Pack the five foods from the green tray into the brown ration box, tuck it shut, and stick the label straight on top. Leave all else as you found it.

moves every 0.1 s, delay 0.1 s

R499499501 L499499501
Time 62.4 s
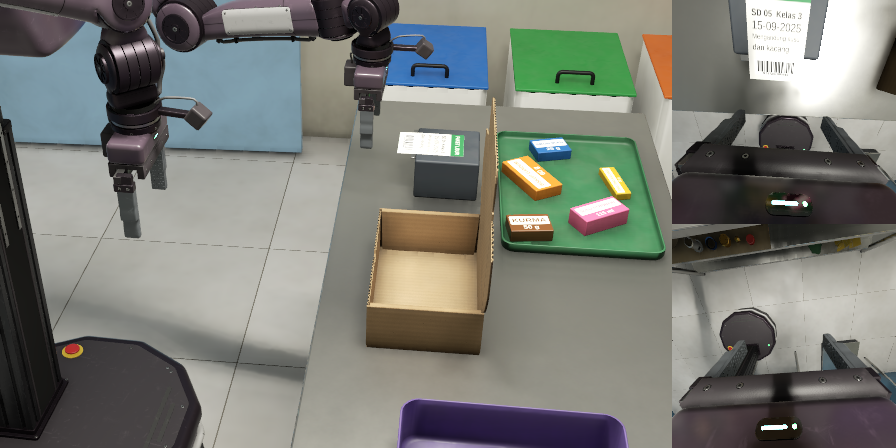C534 R436689533500600500486500401110e371592510 L515712632500600500486500401110e434676668

R499496501 L499497501
R498490501e502490500 L499490501e502489500
R498482501e503481500 L499481502e502480500
R498475501e502477500 L498475502e502476499
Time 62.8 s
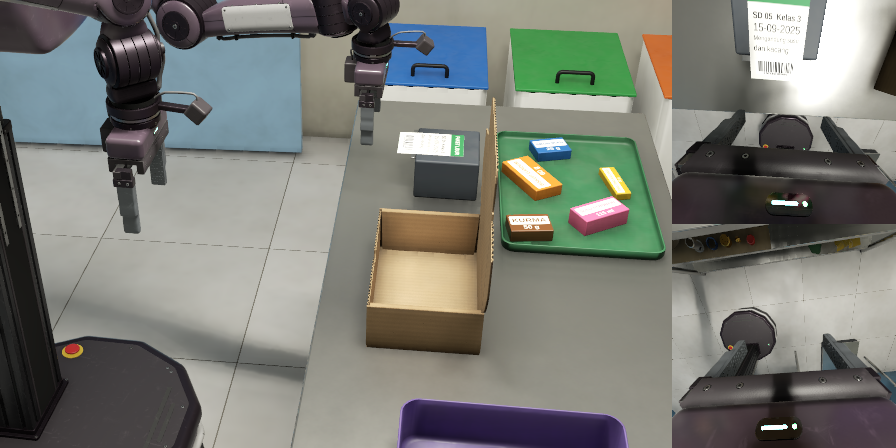C534 R436684533500600500486500401110e371588510 L516708632501600501486501401110e434672668

R498474502e502477501 L498474502e503476498
R499476502e502478501 L499476501e503476498
R499479501e503479500 L499478501e503477498
R499481500e503479500 L499480501e502478498
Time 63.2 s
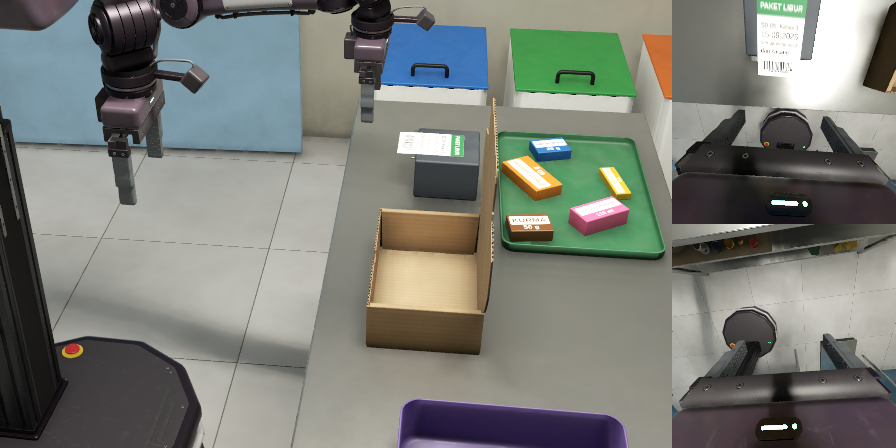C534 R436674533500600500486500401110e370579510 L516697633501600501486501401110e434663668

R499485500e504481500 L499485501e502479499
Re505489499 L498492501e501486499
R498498502
hold
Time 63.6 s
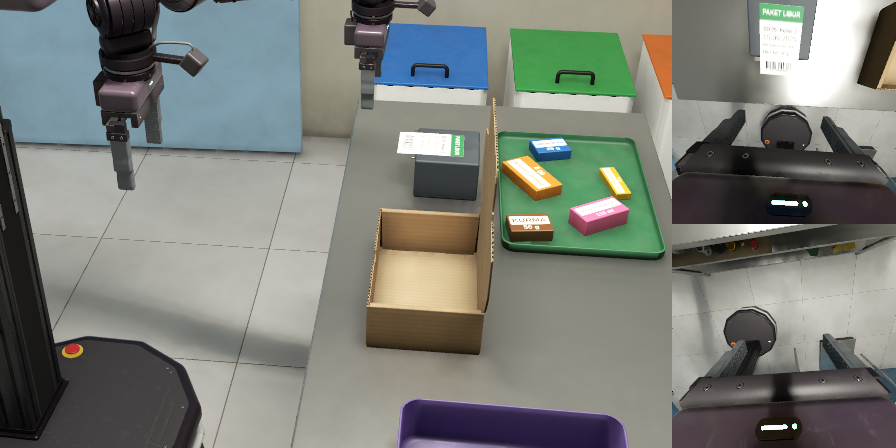C534 R436670533499600500486500401110e371574510 L515694633500600501486501401110e434657668

hold
hold
hold
R499500501500500499500
R501502501501499498500
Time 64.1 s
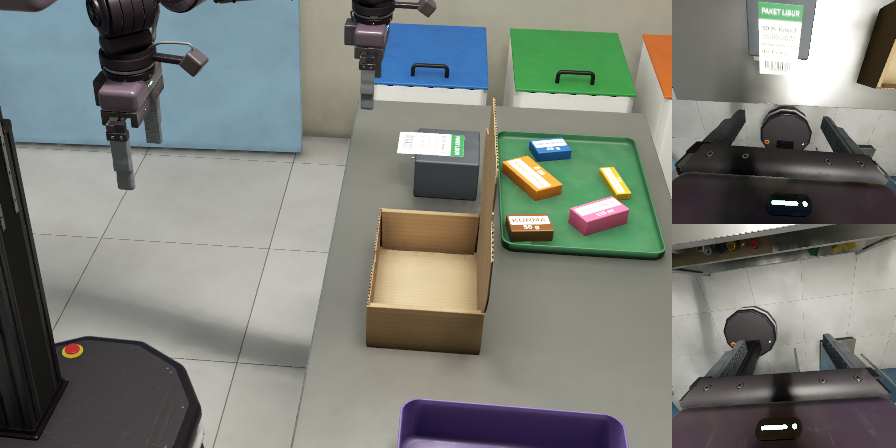C534 R436670533500600500486500401110e371574510 L515694632500600500486500401110e434657668

R504505502502498496500
R507508502502498494500
R510511504503496492500e494522493
R513514507503495490500e493530492
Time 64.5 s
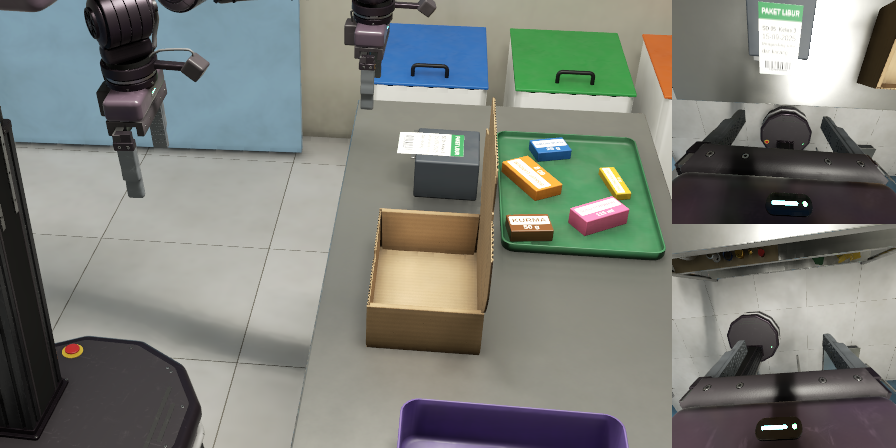C534 R439674533507600503489504401110e369578508 L515694632500600500486500401110e434657668

R517516511503495489500e494534492
R520517515504494487500e494539494
R523518520504493486500e494545495
R526517526503493486500
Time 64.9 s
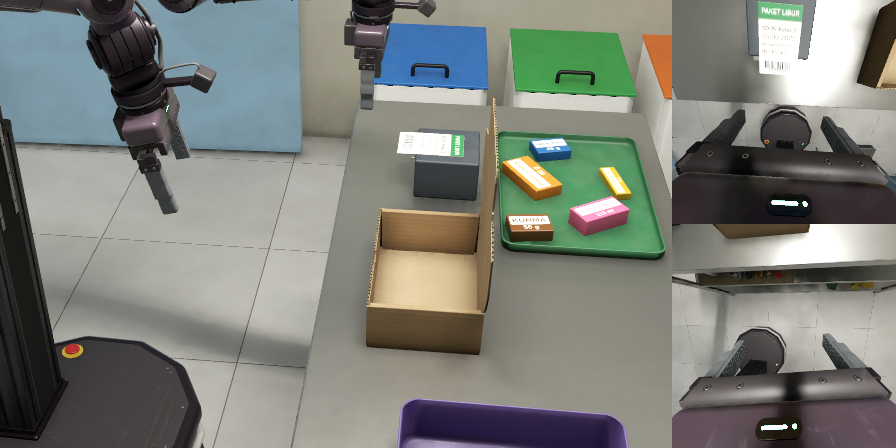C534 R449683540526596512501512401110e365597504 L515694632500600500486500401110e434658668

R528516533502493486500e505553500
R530513539502492485500e509553505
R532509544501491485500e513551508
R531505548500491486500e518549511
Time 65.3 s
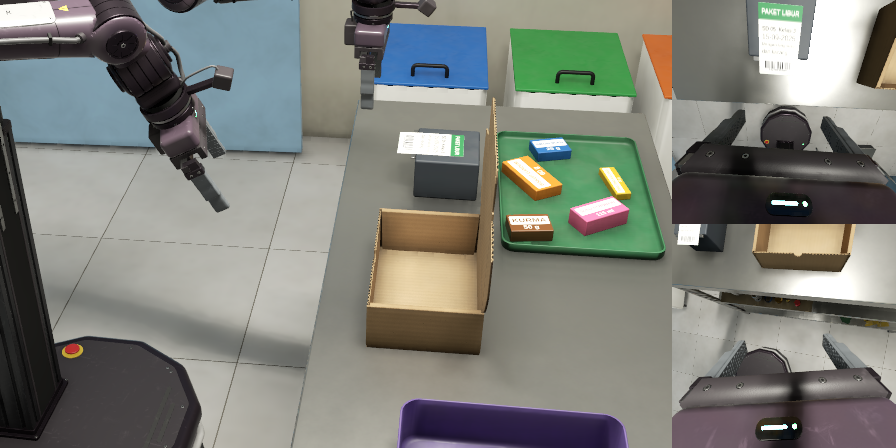C534 R463689556544588520517514402110e368620506 L515693632500600500486500401110e434657668

R530500551500491487500e522544513
R527497553500491488500e524540516
R524493552499492489500e525534517
R519491549498493490500e525529517
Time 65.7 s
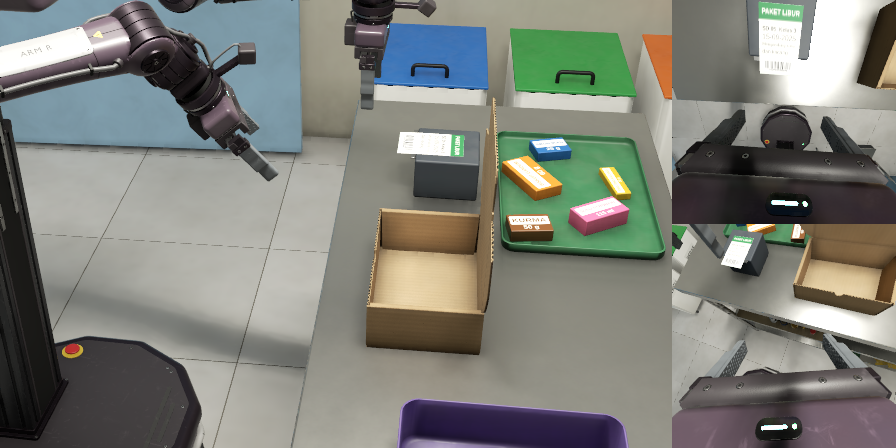C534 R476689579556578526532509406110e378637513 L515693632500600500486500401110e434657668

R515490545498493491500e523523517
R512489540498493492500e520518515
R509490532499495494500 L499499501
R505492524499497496500
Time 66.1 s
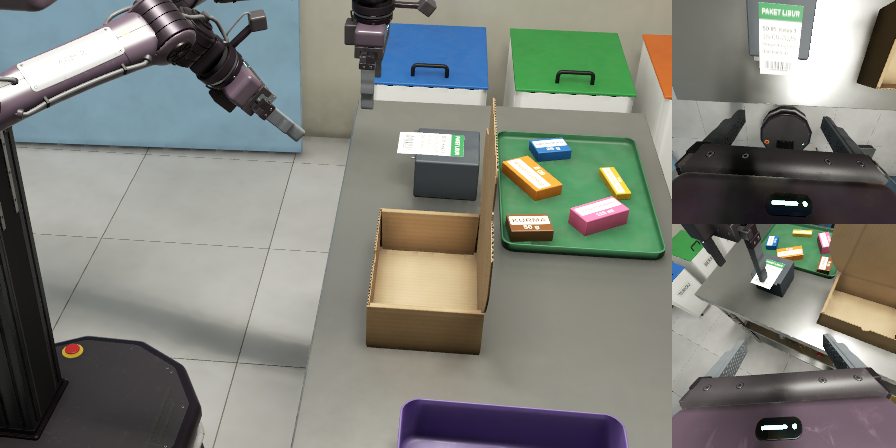C534 R482685597562572530541502409110e387646519 L515694633500600500486500401110e434657668

R502494515499498497500
R500497507
hold
R499499501
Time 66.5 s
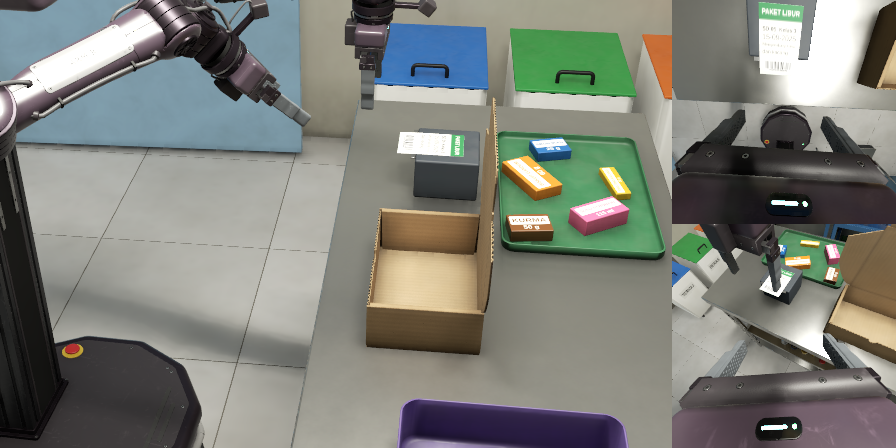C534 R482683600564571530543500410110e389647521 L515694632500600500486500401110e434657668

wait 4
R498499502
hold
hold
L498499504
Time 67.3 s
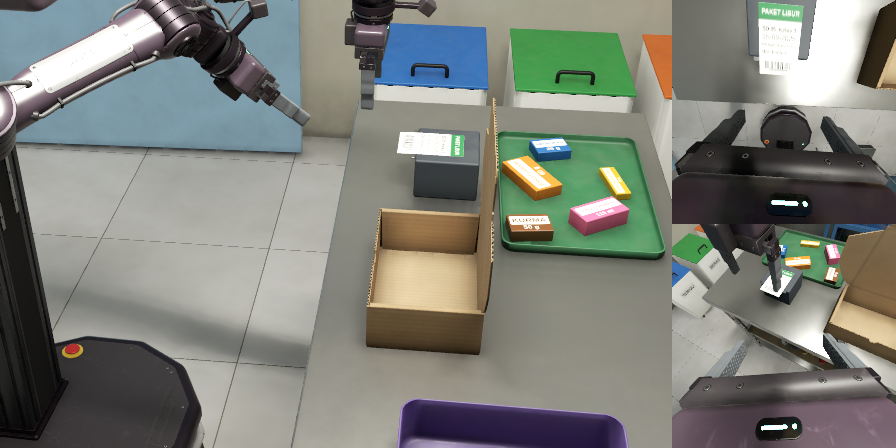C534 R482683601564571530543500410110e389648521 L515694632500600500486500401110e434657668

L495500514500498499500
L490501527500496497495
L499499502500500500500
hold
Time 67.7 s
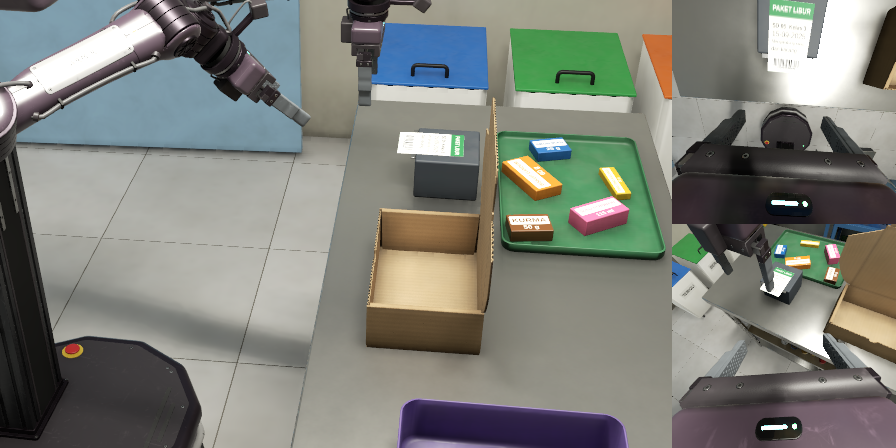C534 R482683601564571530543500410110e389648521 L513694639502600501489501401110e432660670

hold
hold
hold
L499498503499500499465
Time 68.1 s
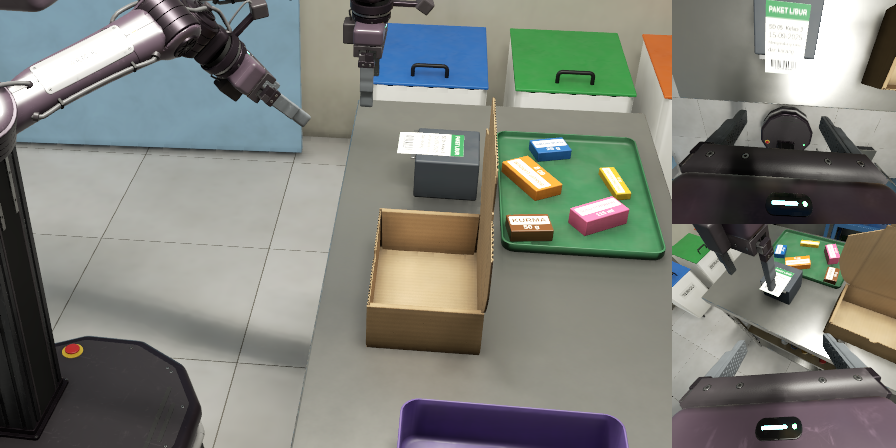C534 R482683600564571530543500410110e389648521 L515694635500600501487501401105e433659669

L504496510499499494500
L510494519498497488500
L514493527497496483500
L515491532497496481500
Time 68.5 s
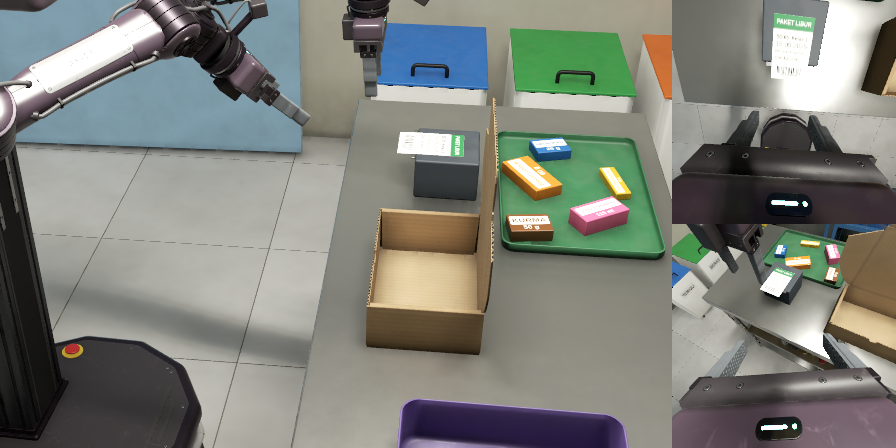C534 R482683601564571530543500410110e389648521 L517692639510600500489501401070e431662673

L510491536498495483500
L503494539499494486500
L494498543500493490500
L486500546500492494500
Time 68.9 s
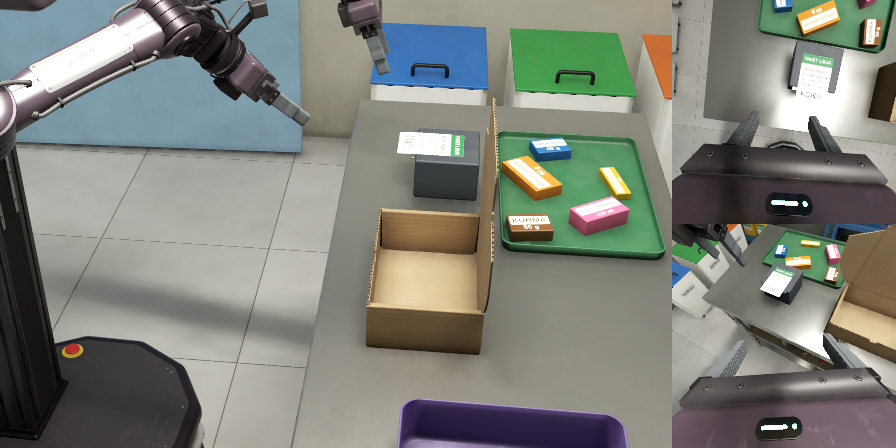C534 R482683601564571530543500410110e389648521 L521689657537593499498500400070e420671688

L481502548500492497500
L478504550501492498500
L477504550501492499500
L477504550500491499500
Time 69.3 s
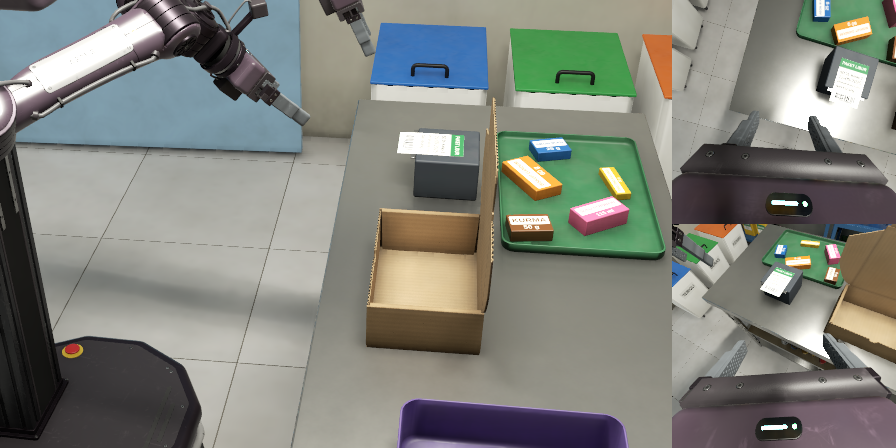C534 R482683601564571530543500410110e389648521 L513690678541591505511500401070e407675695

L477504550500491499500
L477504550501492499500
L477504549501492499500
L477504549501492499500
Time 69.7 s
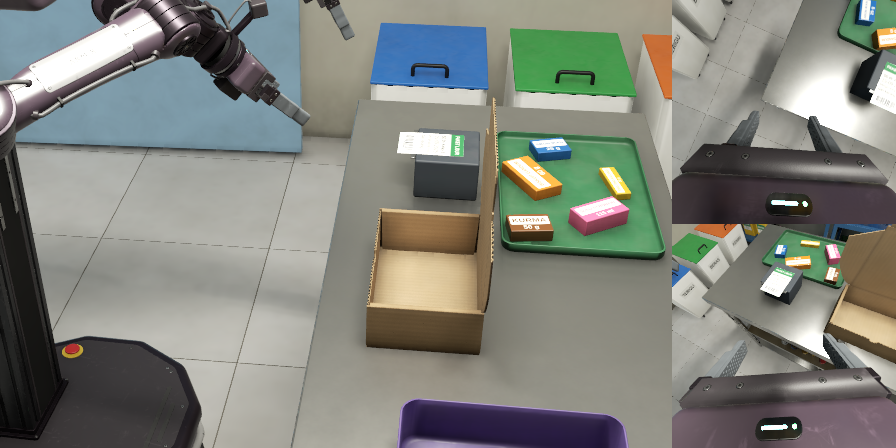C534 R482683601564571530543500410110e389648521 L504692698542590509522500402070e397677696

L477503550501492499500
L477503550501491499500
L477504549501491499500
L477504549501492499500
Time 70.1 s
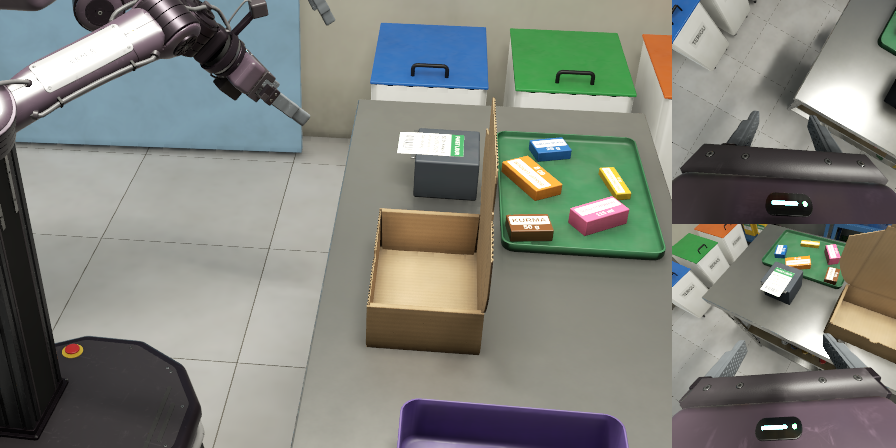C534 R482683601564571530543500410110e389648521 L494694720542589516534500406070e388678694

L477503549501492499500
L477503550501491499500
L477503550501491498500
L476503550501492498500
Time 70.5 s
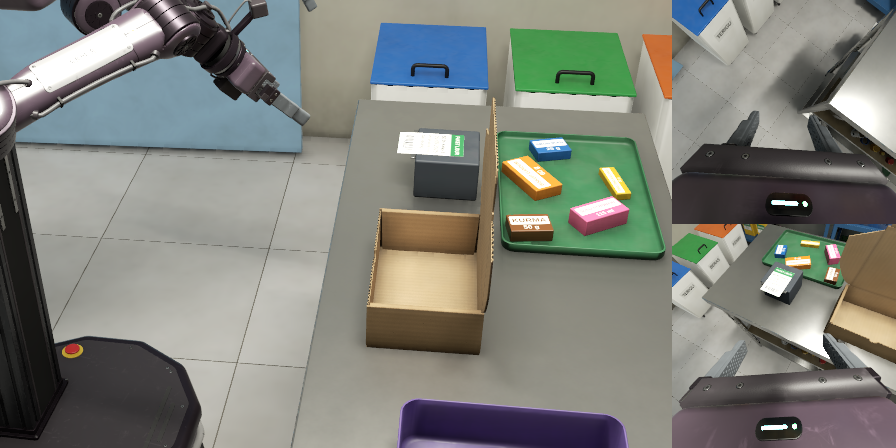C534 R482683601564571530543500410110e389648521 L483696742541589522546500411070e387678688

L476503549501492499500
L477503549501491499500
L477503550500491499500
L478503549501492499500
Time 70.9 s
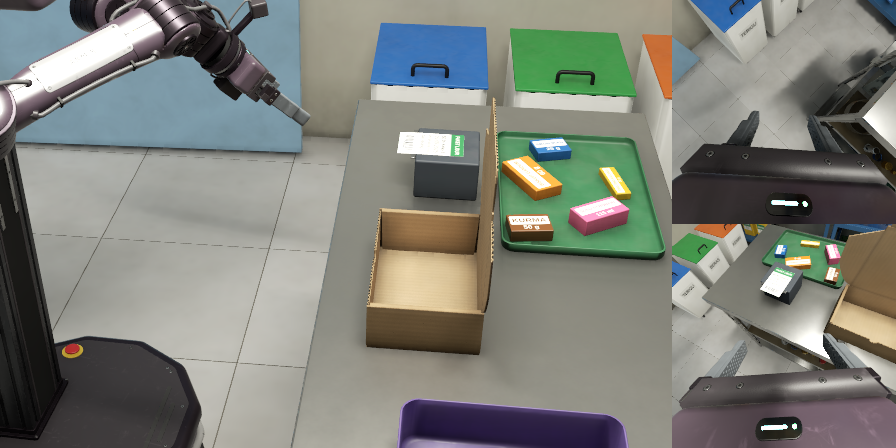C534 R482683601564571530543500410110e389648521 L472698766539588528558500419070e397677686

L482502539501494499500
L487500526501495499500
L493499513
hold
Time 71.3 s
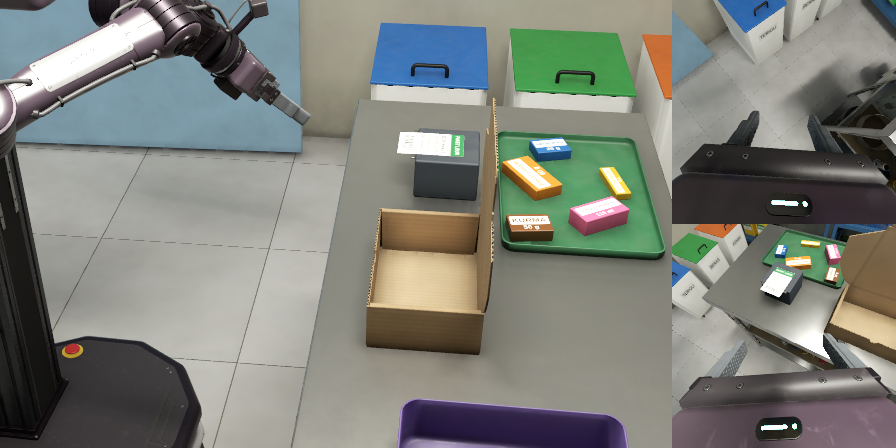C534 R482683601564571530543500410110e389648521 L465699781538587532565499424070e401677689

L499499499500500500500
hold
hold
L499499500 B504498496
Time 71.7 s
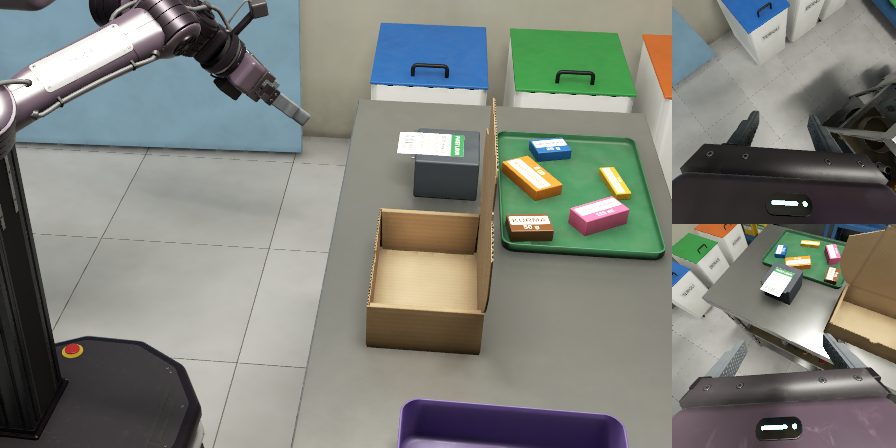C534 R482683601564571530543500410110e389648521 L465699781538587532565499424070e401677689

B510494490
B518489483
B525485476
B532481469
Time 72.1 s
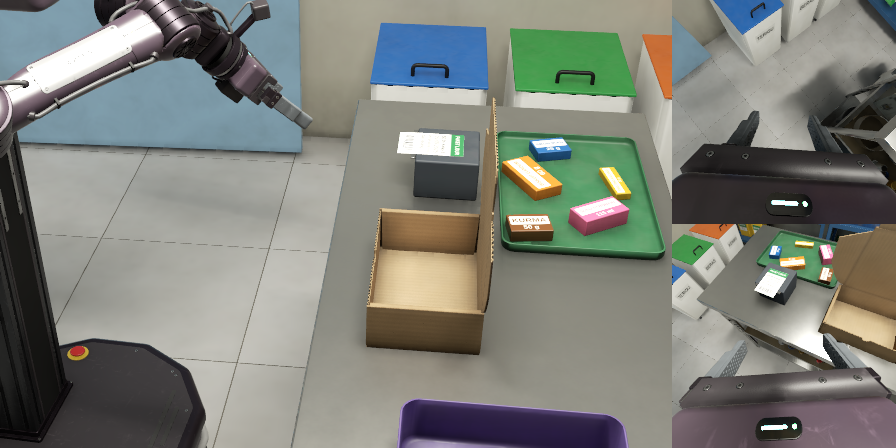C534 R484683595565571528540500408110e390648518 L472699776539587530563499422070e406677685

B537478464
B541474459
B545471455
B548470452
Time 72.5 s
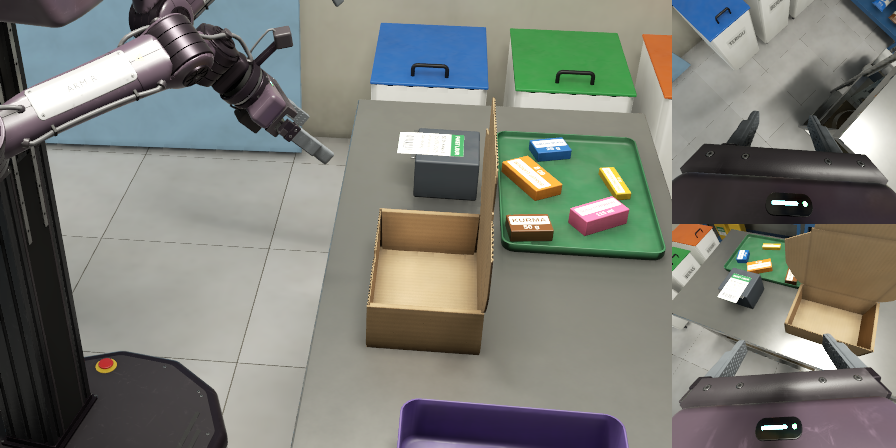C534 R494683569567571521530500405110e390648503 L502699750542587526554499416070e425677668

B550469450
B551468449
B551467449
B550468450
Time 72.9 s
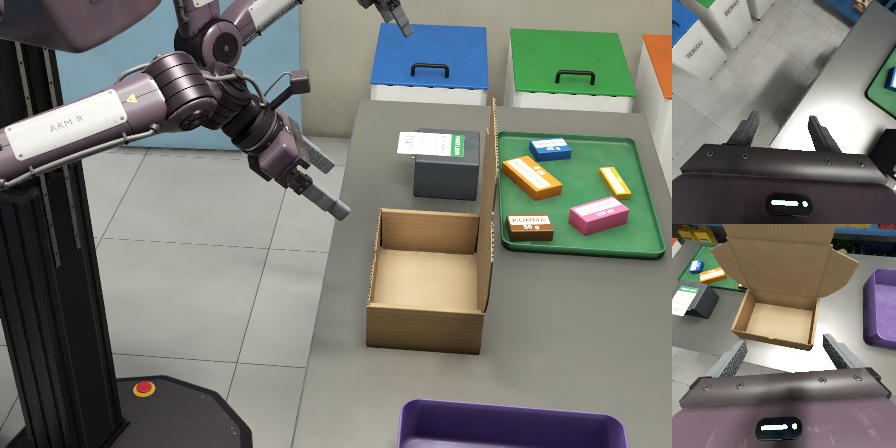C534 R501683532570571511515500401110e389648483 L537699710546587519540499409070e448677640

B548470452
B545472455
B541474459
B536478464
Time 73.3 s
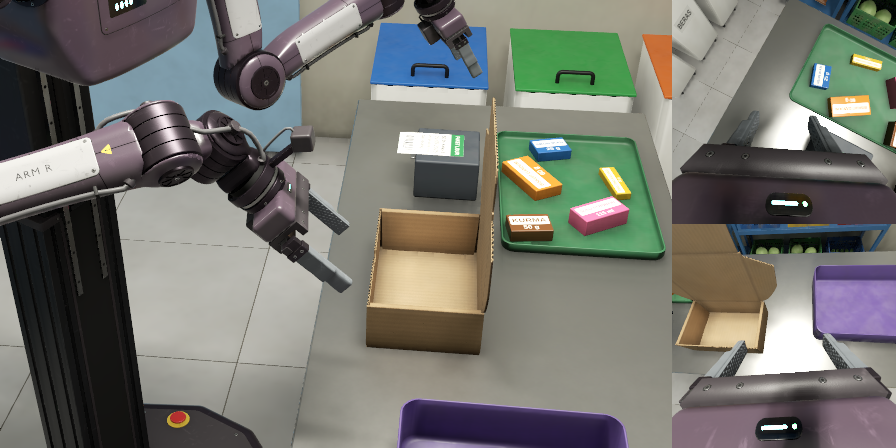C534 R502683491570571499499500400110e383648459 L567699660548587512525499403070e470677603

B531482469
B525485475
B518489482
B511494490
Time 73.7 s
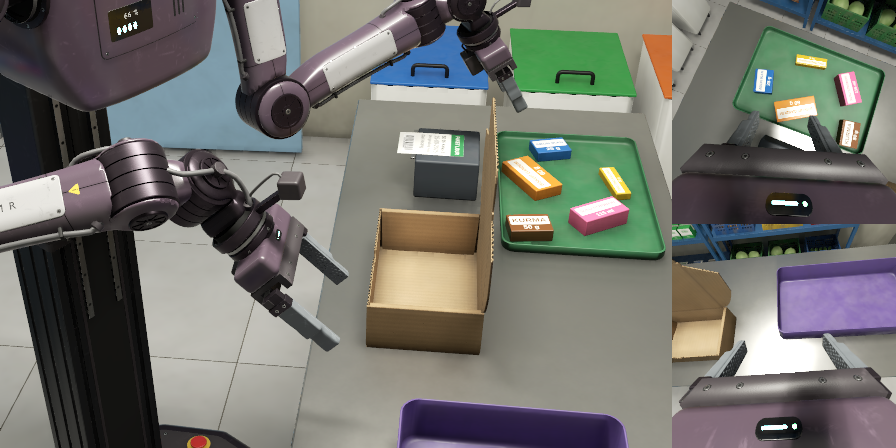C534 R500683469570571493490500401110e379648449 L579699632549587508516500401070e477677586

hold
hold
hold
hold
